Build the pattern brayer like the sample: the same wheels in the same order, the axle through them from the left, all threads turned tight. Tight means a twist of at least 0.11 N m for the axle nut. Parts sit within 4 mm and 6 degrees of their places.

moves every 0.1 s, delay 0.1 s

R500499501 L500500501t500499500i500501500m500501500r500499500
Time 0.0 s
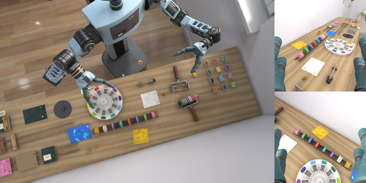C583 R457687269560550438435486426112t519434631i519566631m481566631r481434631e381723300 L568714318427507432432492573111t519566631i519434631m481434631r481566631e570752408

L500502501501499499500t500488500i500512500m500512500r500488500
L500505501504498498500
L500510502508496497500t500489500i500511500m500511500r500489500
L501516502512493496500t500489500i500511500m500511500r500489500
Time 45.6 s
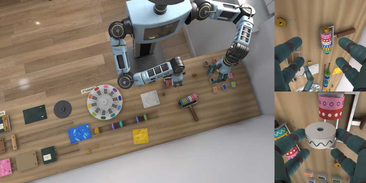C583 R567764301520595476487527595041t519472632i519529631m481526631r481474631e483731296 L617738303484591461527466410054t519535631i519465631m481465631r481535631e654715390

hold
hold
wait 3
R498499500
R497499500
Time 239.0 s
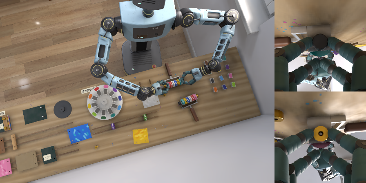C583 R551776294575558531468491594018t519484631i519518631m481508628r481493628e441739312 L581776304425559469532491406018t519517631i519483631m481494627r481506627e643732394

hold
hold
hold
hold
hold
Ri501490497
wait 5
R499500501501500500500
R500500500505500502500 L499500502495500498500
R500500499510500503500 L499500503490500497500
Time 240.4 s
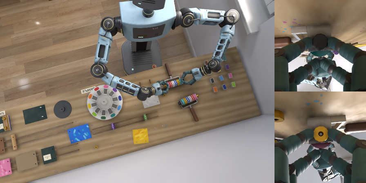C583 R551776294575558531468491594019t519484630i519519631m481508628r481493628e442739312 L581776304425559469532490406018t519517631i519483631m481494627r481506627e643732395

R500500498514500504500 L499500504486500495500
R500500498514500505500 L498500504485500495500
R500500499511500504500 L498499503489500496500
Ri501488496 Lt499489496i501517494m500504499r500496499
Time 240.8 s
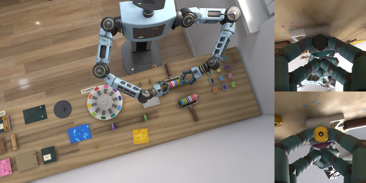C583 R551776293573557538468478592019t519484630i519519631m481508628r481493628e445740311 L581776305428558462531478408018t519517631i519483631m481494627r481506627e643729398

R499499501t500507498i501486495m500497499r500503499 Lt499487495i501519493m500505498r500495498
Rt500508497i501484494m500495498r500505498 Li502520492m500506497r500494497
Rt500510497i501482493m500494497r500507497 Li502519492r500494497
Rt500511496i501481492m500493497r500508496 Li502519493r500495498
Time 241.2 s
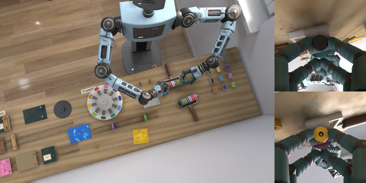C583 R551776293571557541469473591018t518484630i519519631m481507627r481494628e447740311 L581776305429557459531473409018t519517631i519483631m481494627r481506627e643727399

Ri501479491m500492496r500508496 Li502518493m500505498
Ri501480491 Lt500488496i502518493
Ri501481492m500493497r500507497 Li502518493
Ri501481492m500494497r500506497 L499498501i502518494
Li502517494m500504498r500496498
Rt500510497 Lt499489496i502516494r500497498
Li502516494m500503499r500497499
Lt499490496i502515494m500502499r500498499
Ri500482492 Li502515495
Li502515495
Rt500509497i500483493m500495498r500505498 Li502515495
Rm500496498 Lt500489496i502516494m500503498
Rr500504498 Li502517494m500504498r500496498
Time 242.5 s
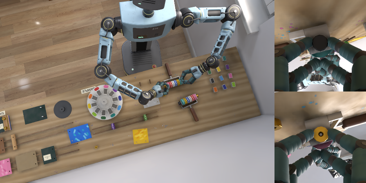C583 R551776293571557541469473591018t518484631i519518631m481507627r481494628e447740311 L581776305429557459531473409018t519517631i519482631m481493627r481507627e643727399

Li502517494
Ri500484494 Li502517494
Li502517493
Li502517493
Li503517493m500504498
Lt499488495i503518493r500496498
Li503518493m500505498
Li503518493r500495498
Li503519493
R499499501502500500500 L499499501497500499500t500487495i503520492m500506497r500494497
R499500500507500502500 L499499502493500497500i503520492
R500500499511500503500 L498500503488500496500i503520492
R500500498514500505500 L498500504485500495500i503519492
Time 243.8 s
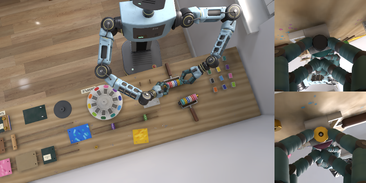C583 R551776293571556543469469590018t518484631i519518631m481507627r481494628e447740311 L581776305430557457530469410018t519517631i519482631m481494627r481506627e643727399

R500500498513500504500 L498500504486499496500i503519492
R500500499509500503500 Li503519492
L499499502495500498500i503519492
Li503520492
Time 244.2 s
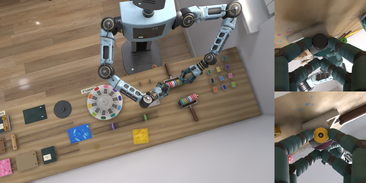C583 R551776292569553550471457585018t518484631i519518631m481507627r481494628e452741311 L581776306432553449529457415018t519517631i519482631m481494627r481506627e642723402

Li503520492
Li503520492
Li503520492
Li503520492
Ri499484493 Li503520492
Ri499484493 Li503520492
Rt501509497i499483493 Li503520492
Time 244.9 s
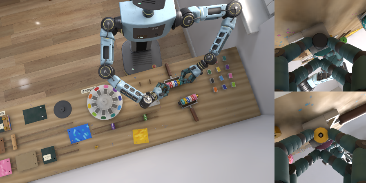C583 R551776292569553550471456585018t518484631i519518631m481507627r481494628e453741311 L581776306432553449529455415018t519517631i519482631m481494627r481506627e642723403

Ri499483493 Li503520492
Ri499483493 Li503520492
Ri499483493 Li503520492
Ri499483493m500495498r500505498 Li503520492
Ri499483493 Li503520492
Ri499483493 Li503520492
Ri499483493 Li503520492
Ri499483493 Li503520492
Ri499483493 Li503520492
Ri499483493 Li503520492
Ri499483493 Li503520492
Ri499483493m500496498 Li503520492
Ri499484493 Li503520492
Ri499484493 Li503520492
Rt500505499i499490497m500497499r500503499 Lt500492497i502512496m500504498r500496498
Rt500501500i500498500m500499500r500501500 Lt500499500i500502500m500501500r500499500
Rt500498500i500502500m500502500r500498500 Lt500502500i500498500m500498500r500502500
Rt500497500i500504500m500504500r500496500 Lt500504500i500496500m500496500r500504500
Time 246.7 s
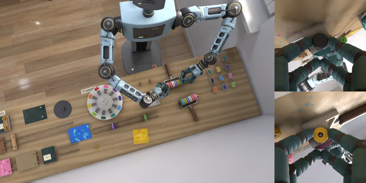C583 R551776292569553550471456585020t519483631i519519632m481507628r481493628e453741311 L581776306432553449529455415020t519518631i519481631m481493627r481507627e642723403

Rt500493500i500508500m500511501r500488501 Lt500508499i500492499m500489501r500511501
Rt500487499i500512499m500517502r500482502 Lt500512500i500488500m500483503r500517503
Rt500486500i500507500m500516503r500483503 Lt500508500i500492500m500483503r500516503
Rt500492500m500512502r500488502 Li500496500r500512502
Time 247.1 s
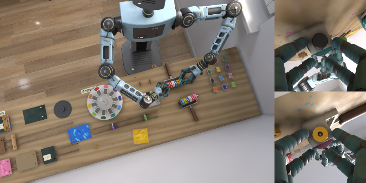C583 R551776292568553551471456585038t519473631i519528631m481519629r481481629e453741311 L581776306432553449529455415038t519527631i519473631m481482629r481518629e642723403

Rt500499500r500493501 Lm500493501r500507501
Rt500503501m500504501 Lm500496501r500505501
Rt500503500
hold
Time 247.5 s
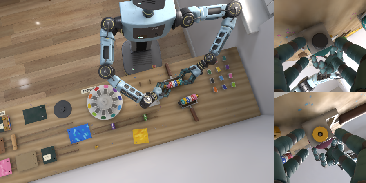C583 R551776292568553551471456585042t519471631i519529631m481528631r481472631e453741311 L581776306432553449529455415042t519529631i519471631m481472631r481528631e642723403

R497498500m500501500 L501498502m500499500
R493495497 L504495505
R487489493r500499500 L509490508501500500500
R481481490498499501500 L515482511502499499500
R475472490495498502500e486479499 L518473511505498498500
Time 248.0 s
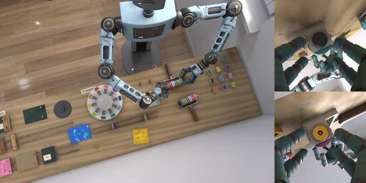C583 R550775291568553551471456585042t519471631i519529631m481529631r481472631e452740311 L582775307432553449529455415042t519529631i519471631m481471631r481529631e642722404

R472463493490497504500 L518463507510497497500
R471458496487497505500 L516457503513497496500
R473458499486496505500 L514457500514497495500
R476463499488497504500 L512463499512497495500
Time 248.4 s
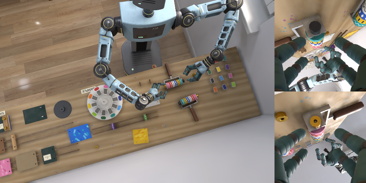C583 R542765288565559547471462588042t519471631i519529631m481529631r481471631e446733311 L588765309435559452530462412042t519529631i519471631m481471631r481529631e640715408

R482471500490497503500 L509471499510497496500
R487480500493498502500 L506479499
R492488501 L503488500504499499500
hold
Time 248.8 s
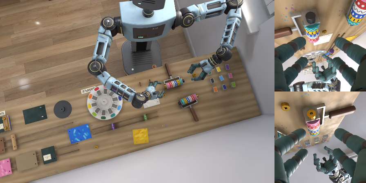C583 R536756288562567542469472591042t519471631i519529631m481529631r481471631e441725312 L592755309439568458531471409042t519529631i519471631m481471631r481529631e640715407

hold
hold
hold
hold
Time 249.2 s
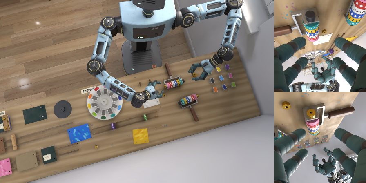C583 R535754288561568541469473591042t519471631i519529631m481529631r481471631e441724312 L592754308440568459531473409042t519529631i519471631m481471631r481529631e640715406

hold
hold
hold
hold
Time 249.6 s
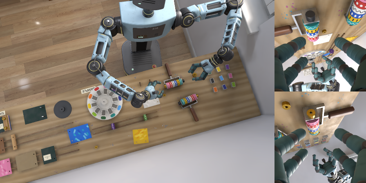C583 R535754288561568541469473591042t519471631i519529631m481529631r481471631e441724312 L592754308440568459531473409042t519529631i519471631m481471631r481529631e640715406

hold
hold
hold
hold
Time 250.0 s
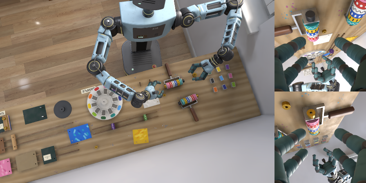C583 R535754288561568541469473591042t519471631i519529631m481529631r481471631e441724312 L592754308440568459531473409042t519529631i519471631m481471631r481529631e640715406

done
